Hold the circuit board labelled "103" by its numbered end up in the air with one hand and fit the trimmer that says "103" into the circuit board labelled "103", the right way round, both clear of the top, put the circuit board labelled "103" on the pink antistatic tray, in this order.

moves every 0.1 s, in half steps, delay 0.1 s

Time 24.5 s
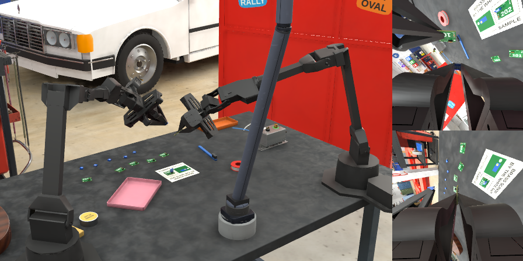C522 R487657641436570531552570452001 L474650648568557546430569520009

R493480504
hold
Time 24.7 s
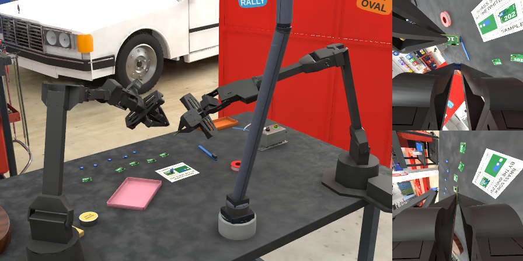C522 R487657641436570531552570451001 L475650648569556546431570518009

L500458497507500496500
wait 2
L506476498505500496500
L512492495502502496500
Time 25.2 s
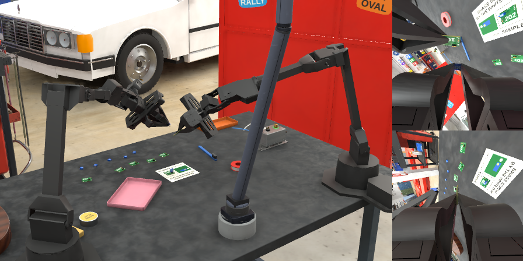C522 R487657641436570531552570451001 L475650647569556546431570518009

L519500492502506493500
L527504488502508490500
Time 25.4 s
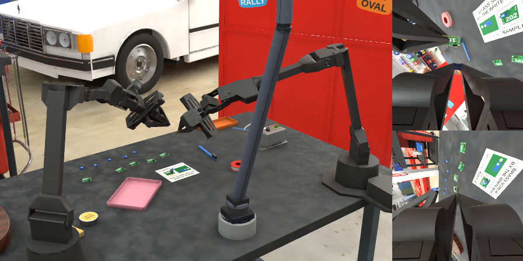C522 R487657641436570531552570451001 L476650647570555546432571519009

L527506488501508489500
L524500491500506490500
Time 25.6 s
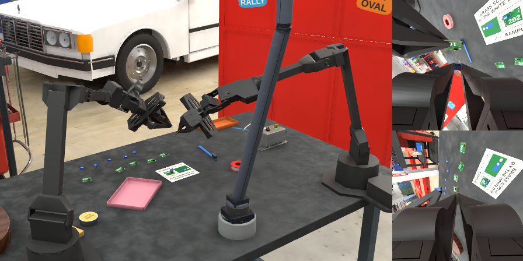C522 R487657641436570531552570451001 L477651646572554545434572520009

hold
hold
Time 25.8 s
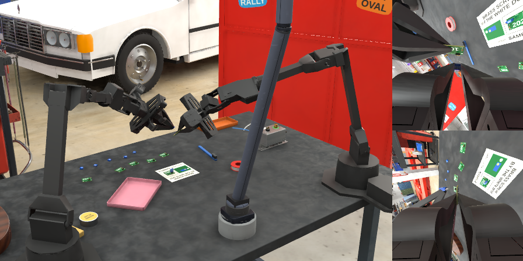C522 R487657641436570531552570451001 L479652646574552543436574521009

L506492498
hold
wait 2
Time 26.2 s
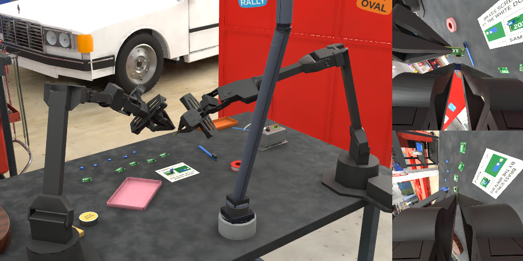C522 R487657641436570531552570451001 L479652646574552543436574521009

hold
L504472499506500498500
L504458499508500501500
L509456498510500502500
R494480502 L510458497508500504500
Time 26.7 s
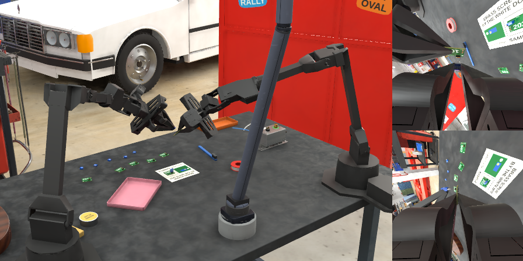C522 R487657641436570531552570451001 L479653645573553543435574520009

L512454498
hold
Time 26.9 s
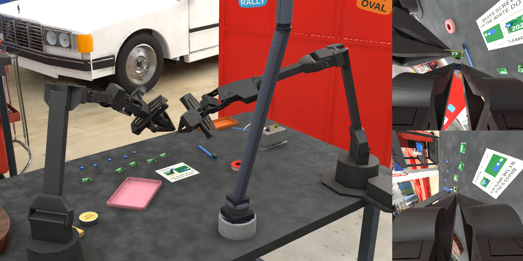C522 R487657641436570531552570451001 L480653645573554542434573520009

L507452502512500498500
hold
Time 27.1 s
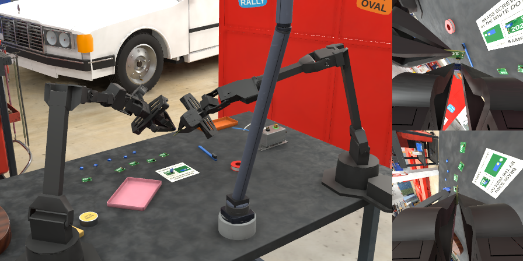C522 R487657641436570531552570451001 L480653645572554543434573520009

hold
hold
R494480502501500504500
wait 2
R494470502501500507500 L507478496504502499500
R494458505500500510500 L512502493500502500500
R492448506502500512500 L517514486496504501500
R490438510501500514500 L525526480494506502500
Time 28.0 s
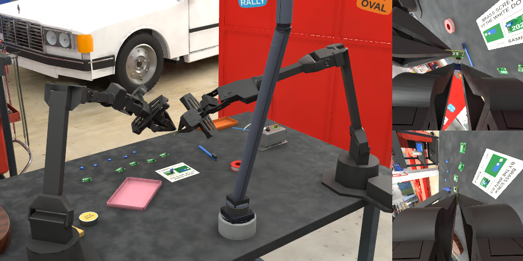C522 R487657641436570531552570451001 L480653645572554543434572520009

R487428513503500516500 L531534475491508502500
R486420517505500519500 L535540471493510504500
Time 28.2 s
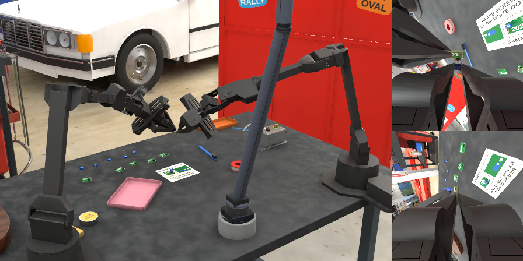C522 R487657641436570531552570450001 L481654645572555542434573519009

R484410518507500521500 L537544467491512505500
R483404520506500523500 L539548463489512506500
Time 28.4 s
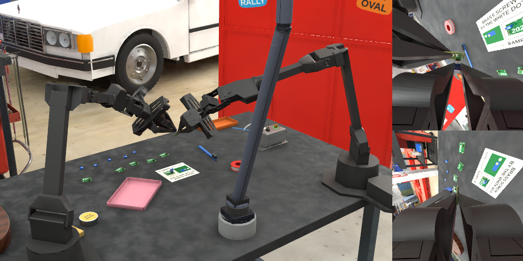C522 R487657641436570531552569450001 L481654645572554542434573518009

L541548461
hold
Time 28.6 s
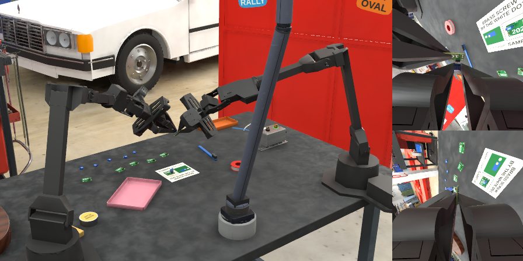C522 R487657641436570531551569449001 L481655644573555542434573518009

R483404520 L536544465492514506500
hold
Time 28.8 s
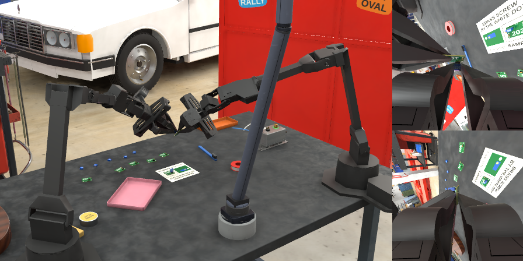C522 R487657641436570531551569449001 L481655644573555542434574518009

hold
R489432512504500515500 L522510482498508501500
R495456507502500509500 L509482495504502499500
R497468503501500507500 L504472502506500498500
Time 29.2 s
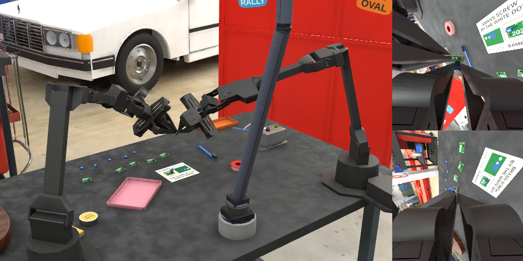C522 R487657641436570531551569449001 L481655644573555542435573518009

R497474503499500506500 L499466506
R498474501
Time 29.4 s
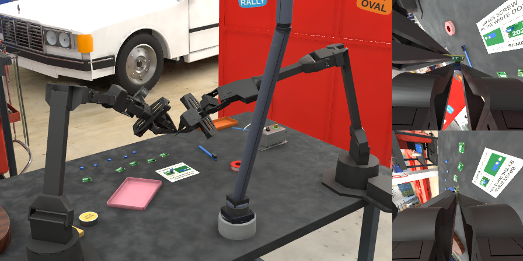C522 R487657641436570531551569449001 L481655644573555542435574518009

R497474503
R497470505501502507500 L503470503
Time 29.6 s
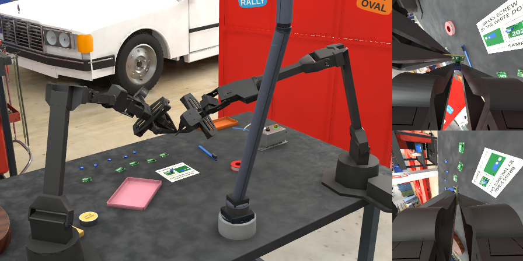C522 R487657641436570531551569449001 L481655644573555541435574517009

R497466505 L504474502506500498500
R495464507 L506474501
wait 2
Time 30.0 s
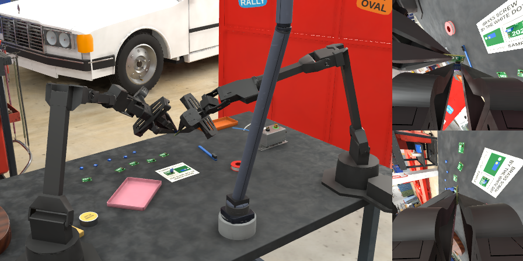C522 R487657641436570531551569449001 L481655644573555542435574517009

R494464505502500509510
R494464505502500509508
hold
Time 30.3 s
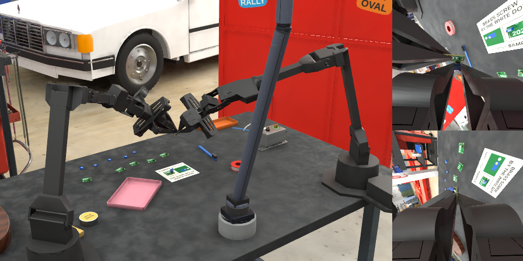C522 R487657641436570531551569449006 L481655644573555542435574517009

hold
R502460499499500508500
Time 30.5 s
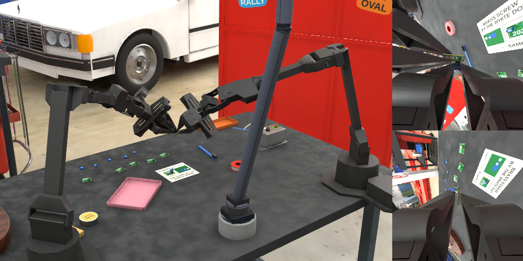C522 R487657641436570532551569449008 L482655644573555542435574517009

R515452490 L503476500
R542436478498500507500
R574420464
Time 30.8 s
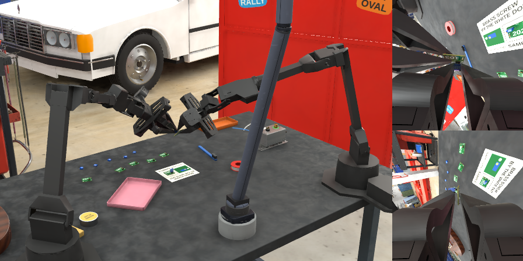C522 R488656641436570532551569449008 L482655644573555542435574517009

R595414458498500504522 L496476495508504501500
R602420463 L484474487515512506500
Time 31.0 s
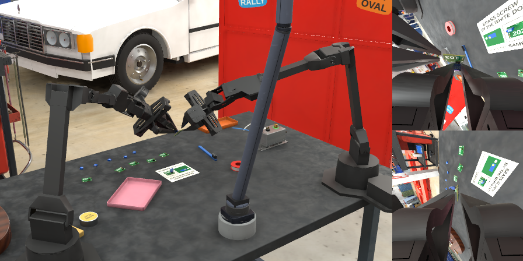C522 R492653639436570531551569449008 L482655644573555542435574518009

R589438473 L466484471527526517500
R570454484499500506500 L442498452541542528500
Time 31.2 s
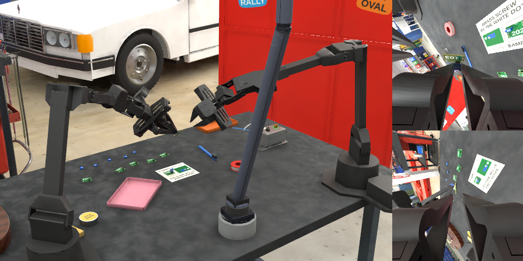C522 R502647635436571531552569449023 L481656643573556540433571522009

R546468490 L425510435553556536500
L419522421555564538500
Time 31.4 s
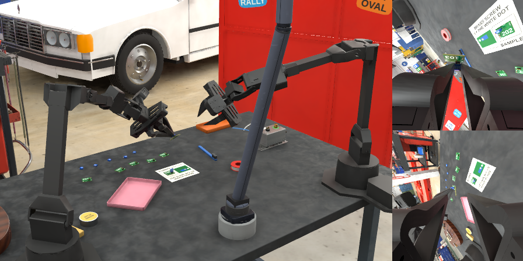C522 R507645634436571531551569449030 L476658639573558537431562539009

L422528412555568535500
L428530406555572532500
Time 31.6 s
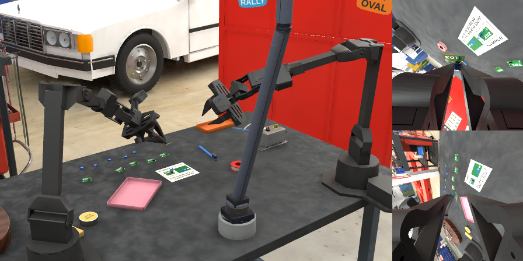C522 R509645634436571531552569449030 L471662635572560533433550555009

L433534403556574527500
R504476499499500506500 L438536400556574521500
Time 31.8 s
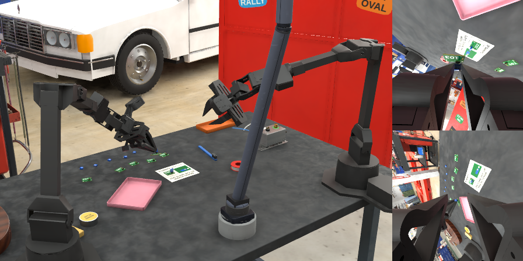C522 R509645633436571531552569449030 L465666627572563527442534574009

L448544406550566516500
L460554417540556508500
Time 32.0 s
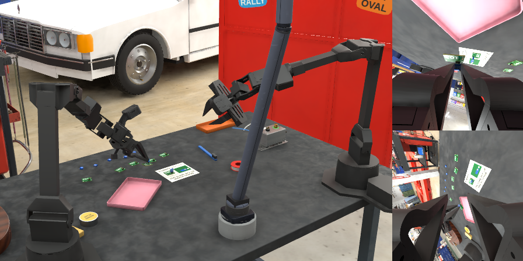C522 R509645634436571531552569449030 L459672617573565519464513592009

L473554439527540504500
L485546463516522500500
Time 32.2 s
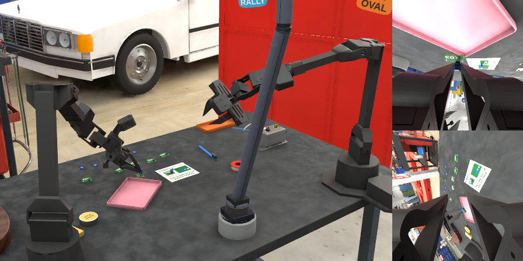C522 R509645633436571531552569449030 L455677611574566515479501598009

L492536484506508501500
hold
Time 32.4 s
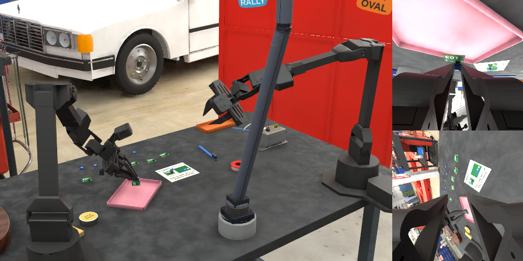C522 R509645633436571531552569449030 L454681608575565512486498599009

L498506501
hold
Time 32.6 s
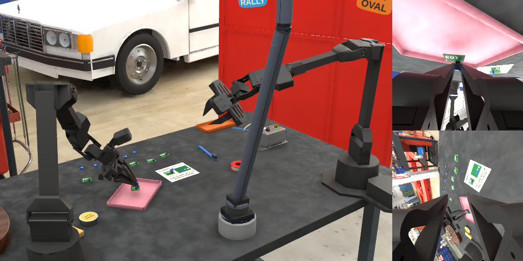C522 R509645633436571531552569449030 L454683607574566512486497599009

hold
hold
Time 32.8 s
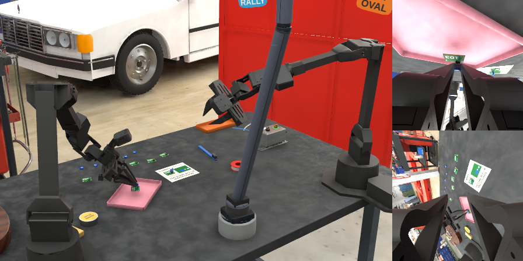C522 R509645633436571531552569449030 L454683607574566512486497599009

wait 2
L500500503
L499502506500500497500
L501510507
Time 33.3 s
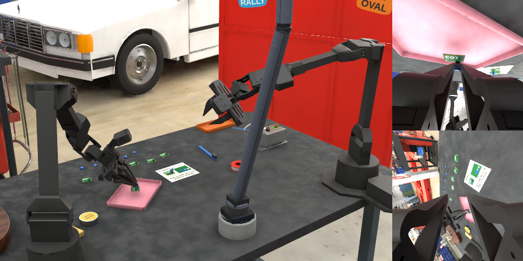C522 R509645633436571531552569449030 L454683607574566512486497599009

L500514510499500496500
L499518508
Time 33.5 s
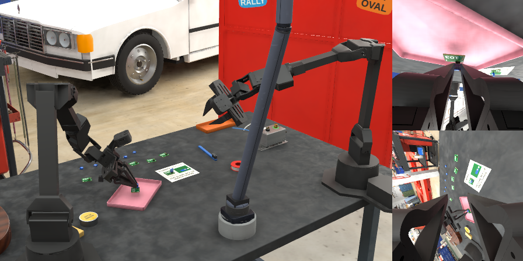C522 R509645633436571531552569449030 L454685607575565511486499599009

L499518506500498497500
L498514504
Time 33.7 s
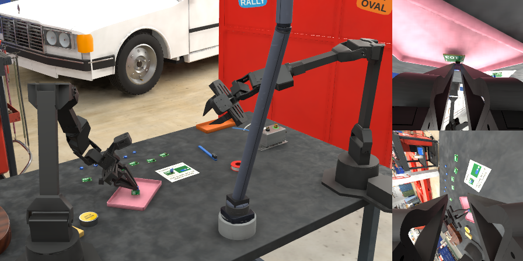C522 R509645633436571531552569449030 L454687607575565510487500599009

L498510504
L496512501
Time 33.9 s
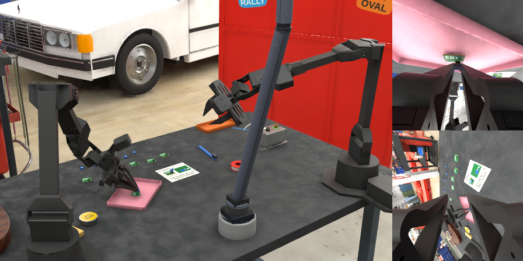C522 R509645633436571531552569449030 L454687608576564511486499599009

hold
hold
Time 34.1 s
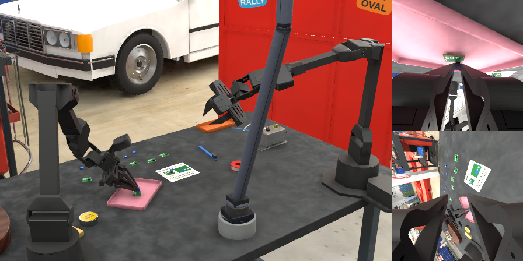C522 R509645633436571531552569449030 L455687608576564512486499599009

hold
hold
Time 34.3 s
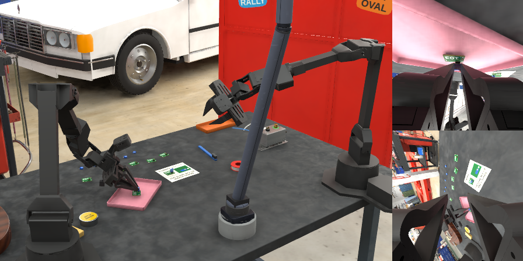C522 R509645633436571531552569449030 L455687608576563512486499599009

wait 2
L500498503501500502500
L502488506504500499510
L504486507504500499508
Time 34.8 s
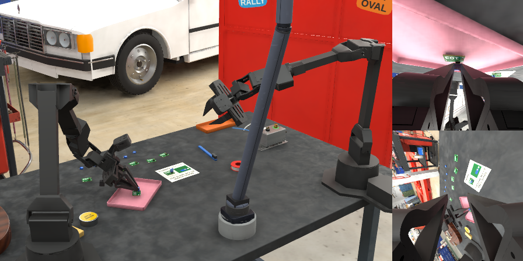C522 R509645633436571531552569449030 L455687608576563512486499599009

hold
hold
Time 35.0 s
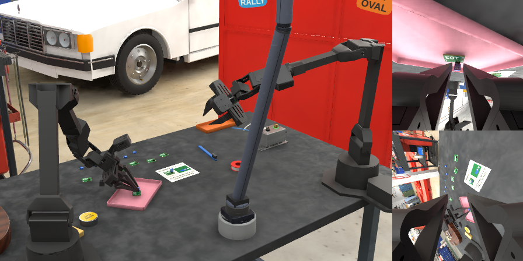C522 R509645633436571531552569449030 L455687608576563512486499599017

L501482507
L494462508506500498500
L484436506509500498500
L461392496
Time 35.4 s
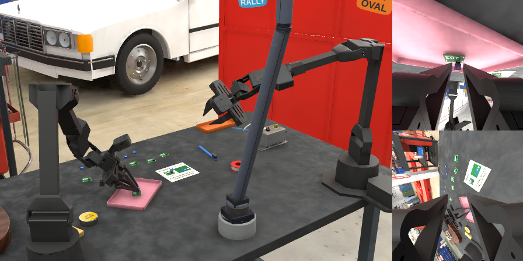C522 R509645633436571531552569449030 L454687607577563511486499599017

L439362486512500498513
L429358470
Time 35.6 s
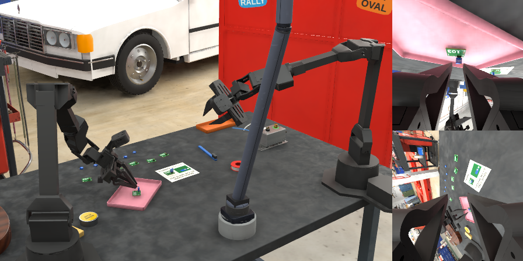C522 R509645633436571531552569449030 L452680607577563512486498599017

L431374464
L445402465
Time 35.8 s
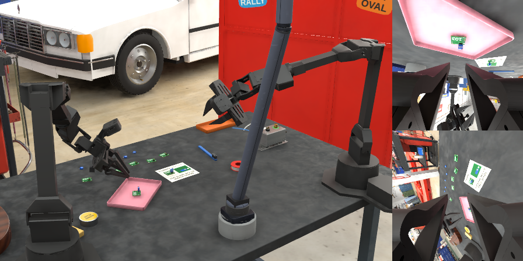C522 R509645633436571531552569449030 L446669604577562513486497599030

L463430471506502501500
L479456484
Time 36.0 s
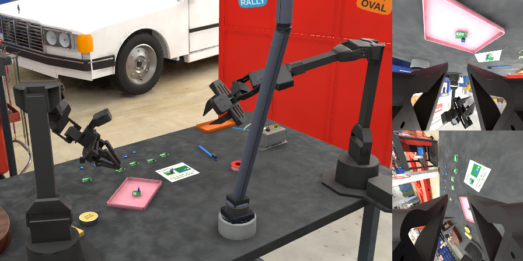C522 R509645633436571531552569449030 L442664602577562513486497599030

L491472492
hold
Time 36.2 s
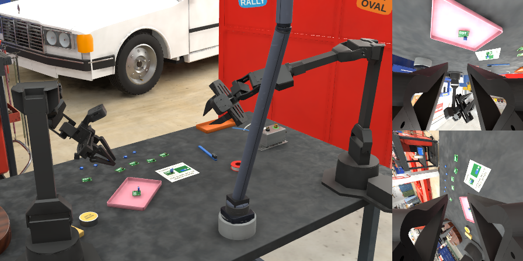C522 R509645633436571531552569449030 L440661600577562513486496599030

hold
hold
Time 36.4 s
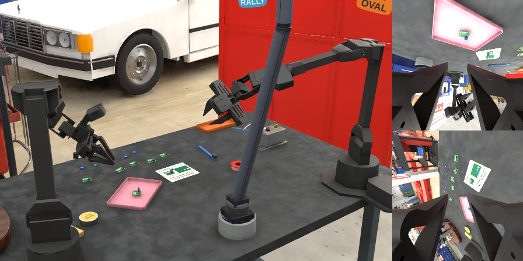C522 R509645633436571531552569449030 L439660600577562513487497599030

hold
hold
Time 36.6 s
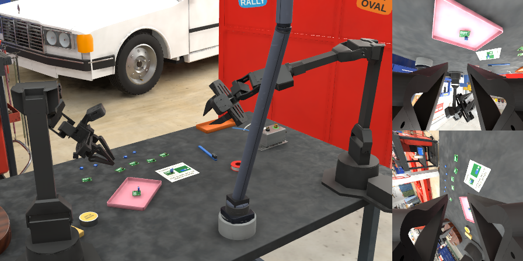C522 R509645633436571531552569449030 L439660600577562513487497599030

hold
hold
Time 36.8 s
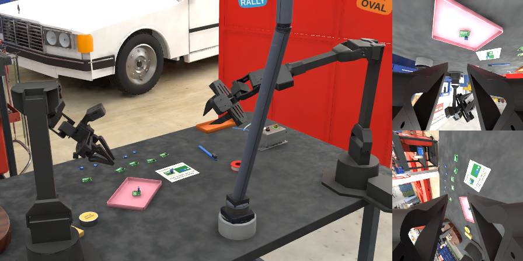C522 R509645633436571531552569449030 L439660600577562513487497599030

hold
hold
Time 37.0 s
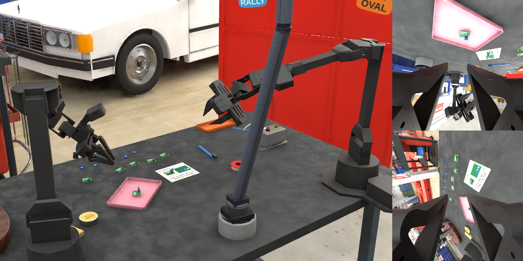C522 R509645633436571531552569449030 L439660600577562513487497599030

done
